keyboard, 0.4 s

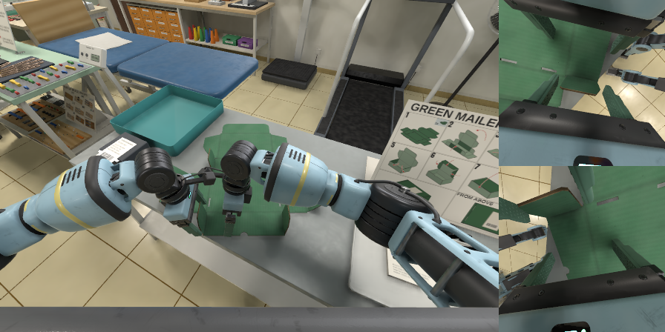R -57 531 278, -17 98 -14, 2 14 99, 108. L -138 507 261, 24 97 2, 1 1 -100, 83. Base. Head 0 49. Camera 555, 0 75 66, 100 0 0

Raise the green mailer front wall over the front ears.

R> d1 s3 z2 L> a3 r13 w23 k1 q4 j1
